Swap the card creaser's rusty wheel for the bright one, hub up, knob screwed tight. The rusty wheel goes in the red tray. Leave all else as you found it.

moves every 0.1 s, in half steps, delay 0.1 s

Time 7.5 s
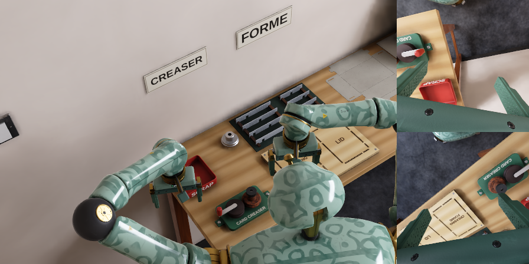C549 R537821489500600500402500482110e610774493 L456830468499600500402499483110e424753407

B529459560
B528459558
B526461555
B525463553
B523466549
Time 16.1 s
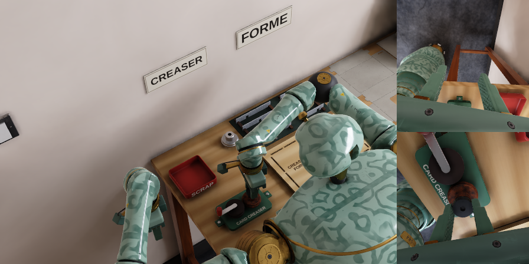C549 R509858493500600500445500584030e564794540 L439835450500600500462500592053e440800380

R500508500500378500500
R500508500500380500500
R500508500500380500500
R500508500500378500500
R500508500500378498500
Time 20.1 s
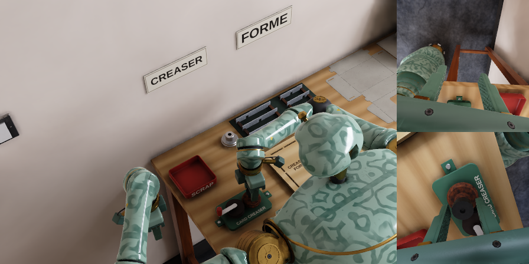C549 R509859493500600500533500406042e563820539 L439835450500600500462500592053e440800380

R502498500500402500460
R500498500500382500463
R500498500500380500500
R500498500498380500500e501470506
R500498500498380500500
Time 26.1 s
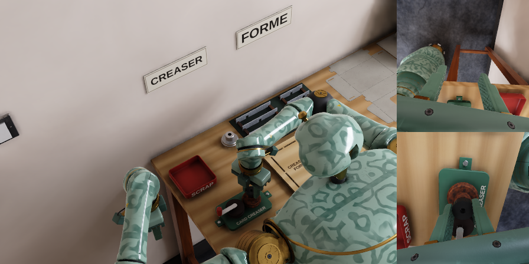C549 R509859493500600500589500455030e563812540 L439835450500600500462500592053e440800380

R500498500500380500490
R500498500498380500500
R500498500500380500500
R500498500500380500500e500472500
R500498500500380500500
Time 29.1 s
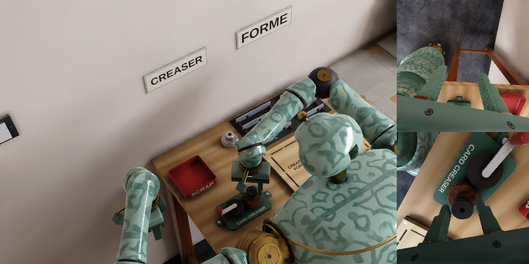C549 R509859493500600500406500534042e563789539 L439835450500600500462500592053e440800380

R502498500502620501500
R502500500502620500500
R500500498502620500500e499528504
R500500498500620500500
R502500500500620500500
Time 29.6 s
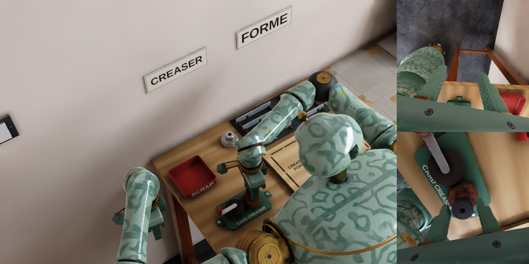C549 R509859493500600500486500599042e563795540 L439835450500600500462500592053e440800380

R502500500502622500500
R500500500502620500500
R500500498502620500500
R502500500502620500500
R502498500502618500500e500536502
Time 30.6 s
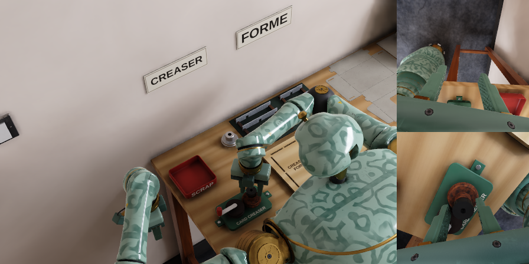C549 R509859493500600500589500454042e563811540 L439835450500600500462500592053e440800380

R500500500502620500500
R500500500502612500500
R502500500500572500500
hold
hold
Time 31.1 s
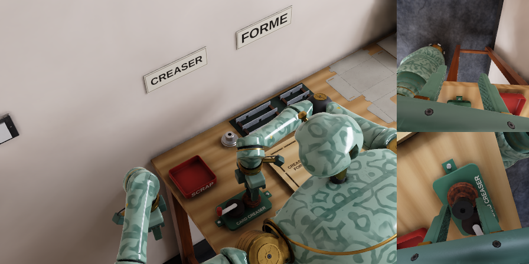C549 R509859493500600500533500406042e563817539 L439835450500600500462500592053e440800380

hold
hold
hold
R500498500500452500460
R500498500500404500460
R500498500500380500460e501470506
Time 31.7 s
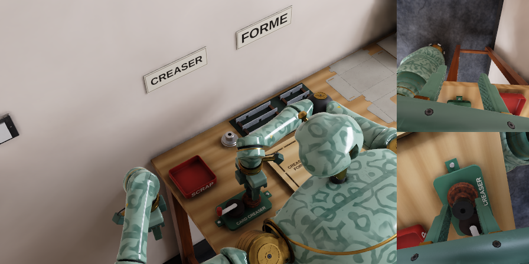C549 R509859493500600500554500416031e563816540 L439835450500600500462500592053e440800380

R500498500498380500500
R500498500498380500500
R500498500500382500500
R500498500500378500500
R500498500500378500500
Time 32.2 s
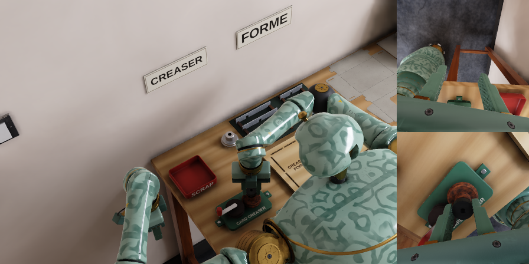C549 R509859493500600500600500507030e563808541 L439835450500600500462500592053e440800380

R500498500500378500500
R500498500500380500500
R500498500500380500500
R500498500500382500500
R500498500498380500500e499476496
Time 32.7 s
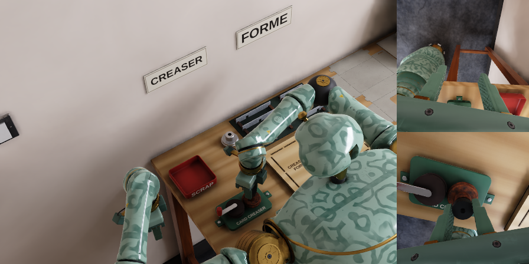C549 R509859493500600500539500592030e563798540 L439835450500600500462500592053e440800380

R500498500498378500500
R500498500498380500500
R500498500498380500500
R500498500498378500500
R500498500498378500500
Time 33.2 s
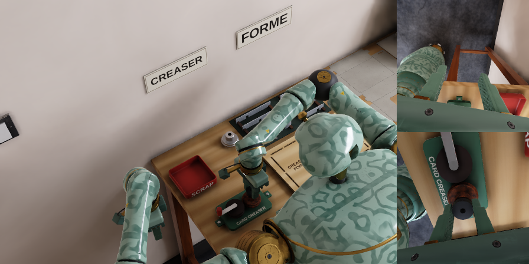C549 R509859493500600500428500570030e563790539 L439835450500600500462500592053e440800380

R500498500498380500500e499488496
R500498500500380500500
R500498500500380498500
R500498500500380498500
R500498500500380498500
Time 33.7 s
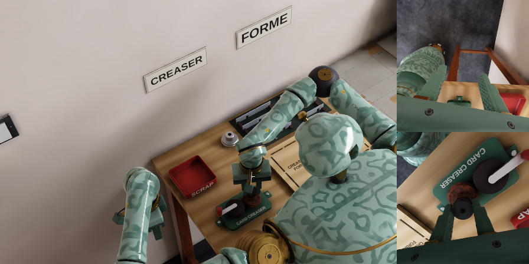C549 R509859493500600500405500469030e563786538 L439835450500600500462500592053e440800380

R500498500500380498500
R500498500500380498500
R500498500500396500512
R500498500500476500500
R500498500500568498500
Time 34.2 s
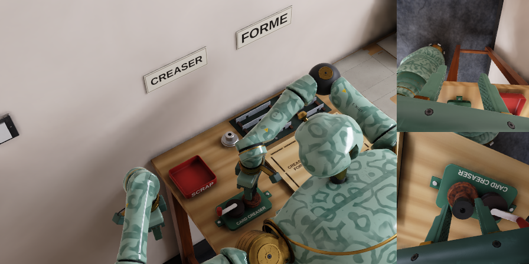C549 R509859493499600500462500407042e563783537 L439835450500600500462500592053e440800380

R500498500500614498500
R502498500502624500500e499520506
R502500500502624500500
R502500500500624500500
R500500500500624500500
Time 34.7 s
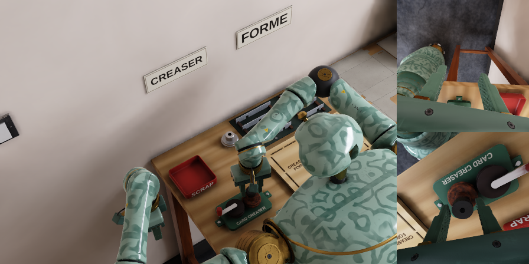C549 R509859493500600500401500484042e563787538 L439835450500600500462500592053e440800380

R502500500502624500500
R502500500502624500500
R500498498502624501500
R500500500500624500500
R502500500500624500500e502530508
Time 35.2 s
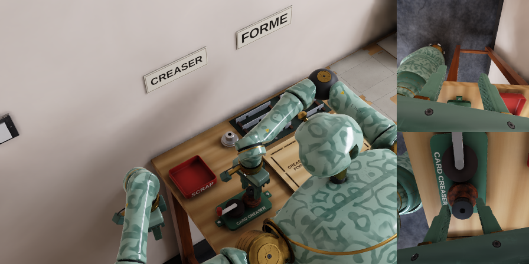C549 R509859493500600500442500582042e563791539 L439835450500600500462500592053e440800380

R502500500502624500500
R501500498502624500500
R500500498502624500500
R500498500502622500500
R502500500502622500500
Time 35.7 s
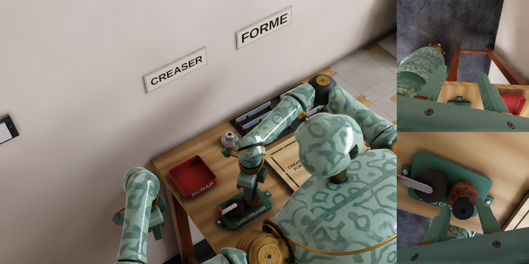C549 R509859493500600500558500581042e563799540 L439835450500600500462500592053e440800380

R502500500502622501500e501536504
R502500500502624501500
R500500500500624500500
R500500498500622500500
R501500498500614500500
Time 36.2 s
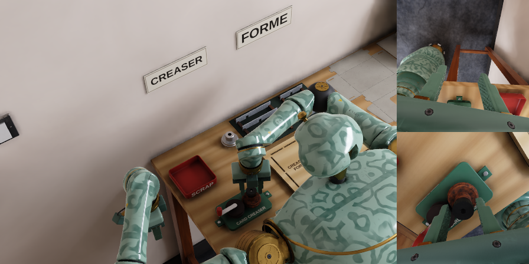C549 R509859493500600500600500493042e563806541 L439835450500600500462500592053e440800380

R501498498502574500500
hold
R500500500500504500500
hold
R500500500500490500460
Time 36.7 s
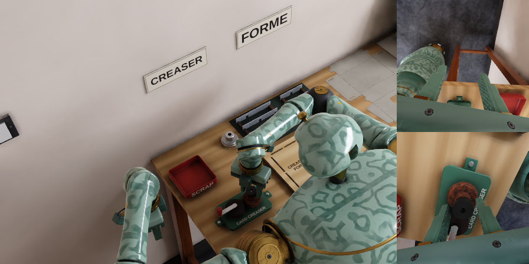C549 R509859493500600500587500451042e563810541 L439835450500600500462500592053e440800380

R502498500500448500460
R500498500500404500490
R500498500500380500490
R500498500498376500490
R500498500498376500500
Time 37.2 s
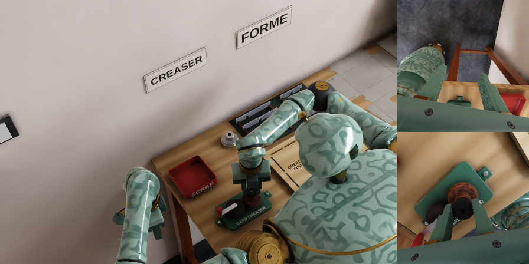C549 R509859493500600500596500528030e563803541 L439835450500600500462500592053e440800380

R500498500500376500500e502474500
R500498500500376500500
R500498500500376500500
R500498500500376500500
R500498500498376500500
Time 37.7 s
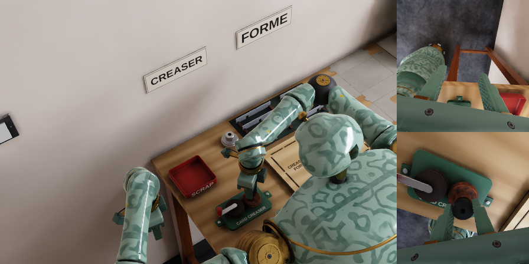C549 R509859493500600500526500596030e563797540 L439835450500600500462500592053e440800380

R500498500498378500500
R500498500498376500500
R500496500498376500500
R500496500498376500500
R500496500498376500500
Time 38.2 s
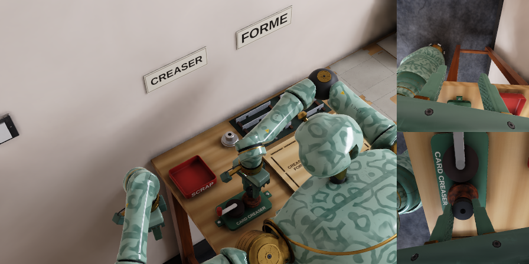C549 R509859493500600500418500557030e563789539 L439835450500600500462500592053e440800380

R500494500498376500500
R500494500500376500500
R500494500500378500500
R500492500500376500500e501490498
R500492500500376500500e501486496
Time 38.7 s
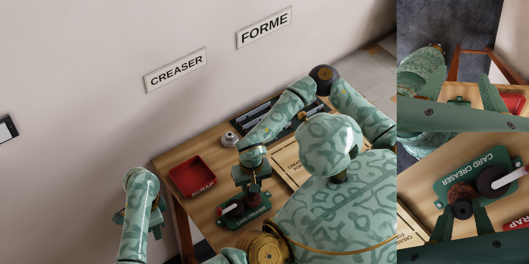C549 R509858493500600500408500461030e563785538 L439835450500600500462500592053e440800380

R500498500500378500500e496488493
R500498500500384500500
R500498500500424500500
hold
hold
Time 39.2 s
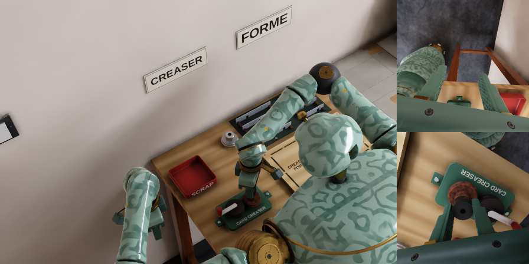C549 R509858493500600500473500404030e564782537 L439835450500600500462500592053e440800380

R500498500500500500500
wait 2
R500482500
R504466501
R524456513500506500500
R545456526500512500500 L506500501
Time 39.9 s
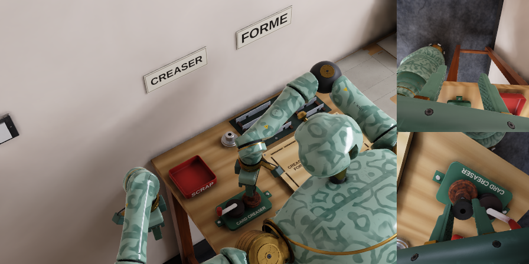C549 R509853493500600500473500404030e566779537 L439835450500600500462500592053e440800380

R568470543500518500500 L526504512
R584490552500520498500 L550508527
R592500558500522498500 L573514540
R592500558500524498500 L590516548
R592500558500524498500 L597518553e487450573
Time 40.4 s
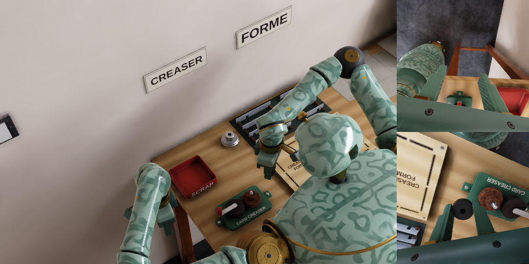C549 R528848506499600500456500410030e589776548 L450837457500600500462500592053e437794388

R592500558501524498500 L599518554500500498500e490444589
R592500556501522498500 L599518554
R587500553500522500500 L599520554
R570502543500518500500 L598520555
R548502530500512498500 L598520555
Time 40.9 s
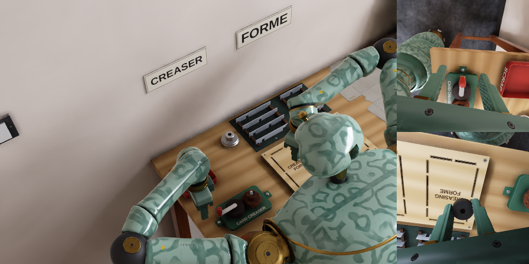C549 R549848521499600500440499420030e613777552 L473842471500600500462500592053e435783409

R526500514 L598520557
L598524555500500498500
L595530553
L588534551
L571530540
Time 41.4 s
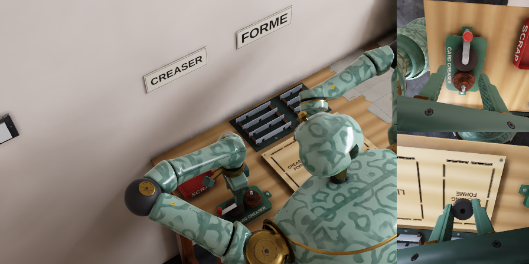C549 R555848525500600500436500423030e621778552 L500850487500600499462501592053e445777447

L552522529502500500500
L526512514
hold
L500500500
hold
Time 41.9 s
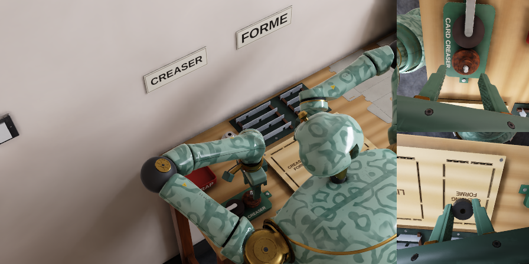C549 R555848525500600500436500423030e621778552 L509854493500600500462500593053e450778455

L500502500
L499514502
L497526505
L498534507
L497536505
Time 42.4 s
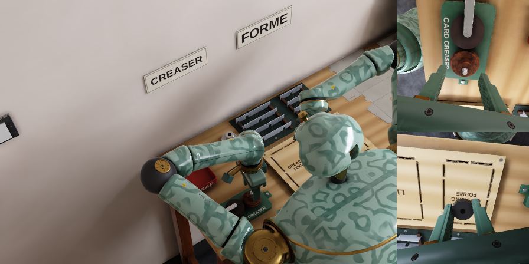C549 R555848525500600500436500423030e621778552 L508858494500600500462500593053e449782457

L499532502
L500526498
L501514498
hold
hold
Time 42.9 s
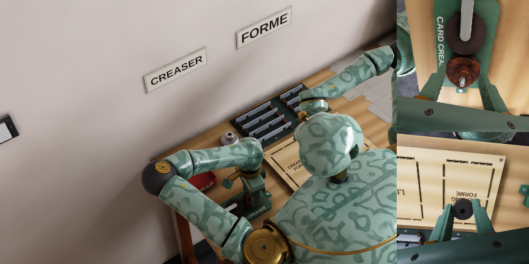C549 R555848525500600500436500423030e621778552 L508864494500600500462500593053e449786458

L500500500500500500460
L500500500500500500460
L500500500500500500460
L500498500500500500471
hold
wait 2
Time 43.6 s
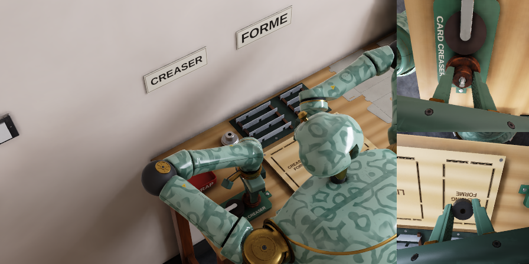C549 R555848525500600500436500423030e621778552 L508865494500600500462500593029e449786458

hold
L500476500
L500454500
L500436500
L498432500
L485432508
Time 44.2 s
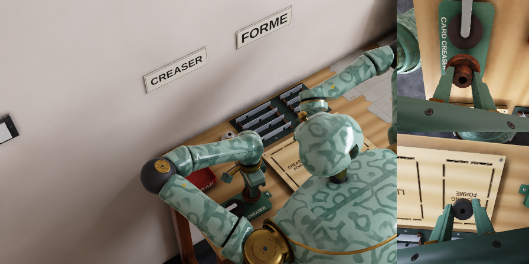C549 R555848525500600500436500423030e621778552 L508854494500600500462500593029e450779455

L467442518
L442472534
L422502545
L411518550
L409520551502500501500
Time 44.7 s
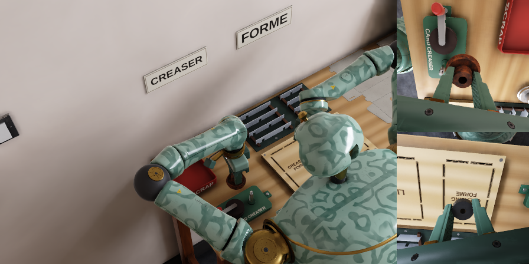C549 R555848525500600500436500423030e621778552 L494848502501600499462501593029e446779450

L411522550e483532490
L413522550e489530497
L415526549e492530502
L419526546e496532507
L435522536e498528509
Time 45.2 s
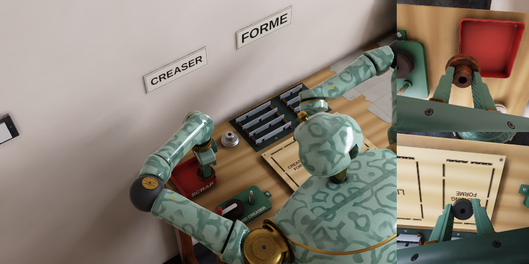C549 R555848525500600500436500423030e621778552 L471855514500600499462501593029e442788448

L457514525e499518506
L480506513e501508504
L495500505e500504502
Le500500498
hold
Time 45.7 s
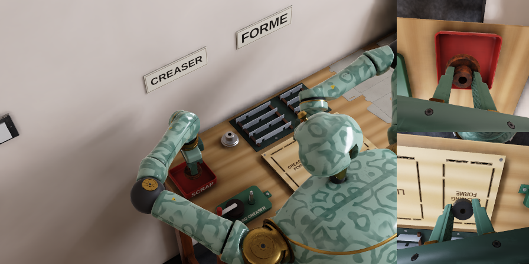C549 R555848525500600500436500423030e621778552 L462859518500600500462500593029e442792449

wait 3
L502494500
hold
hold
L501496498
hold
L501506498
L502524500
L501536498
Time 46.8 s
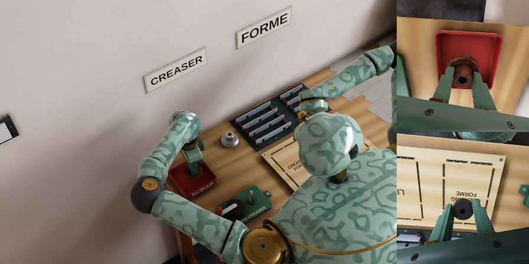C549 R555848525500600500436500423030e621778552 L463859518500600500462500593029e442793449

L500534498
L500524498
L502516500
L502512500502500500525
hold
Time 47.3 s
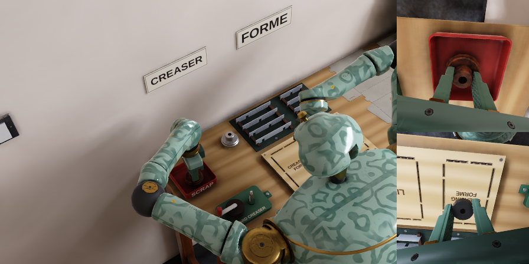C549 R555848525500600500436500423030e621778552 L463868518500600500462500593029e442798450

hold
hold
hold
hold
L501474498
L505450503
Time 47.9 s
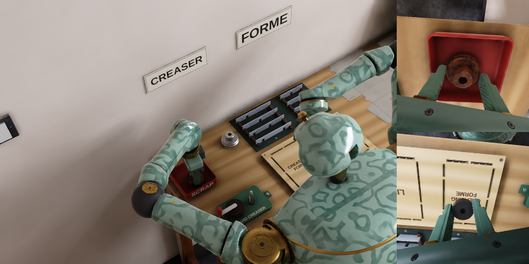C549 R555848525500600500436500423030e621778552 L463868518500600500462500593054e441798450

L525448529
L547462557e543472560
L563482575
L569496582
L572504586500500500500
